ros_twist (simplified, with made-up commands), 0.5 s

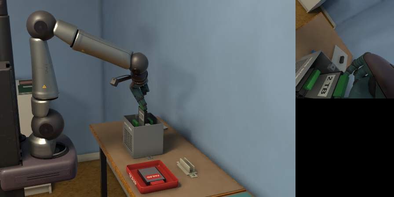R 443 55 1044, 35 1 -94, 1 100 1, 27, tips 14 18 124, 14 75 125, 7 45 63, -10 43 56, -22 42 50. Camera -39 -1246 1493, 35 89 -29, 93 -36 1

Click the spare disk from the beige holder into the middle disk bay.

twist: {linear: {x: -0.001, y: 0.000, z: -0.031}, angular: {x: 0.00, y: 0.00, z: 0.00}}
gripper: {position: 0.012}
thumb: {thumb_x: 0.000, thumb_y: 0.000, thumb_z: 0.000}
index: {index_x: 0.000, index_y: 0.000, index_z: 0.000}
middle: {middle_x: 0.000, middle_y: 0.000, middle_z: 0.000}
ring: {ring_x: 0.000, ring_y: 0.000, ring_z: 0.000}
little: {little_x: 0.000, little_y: 0.000, little_z: 0.000}
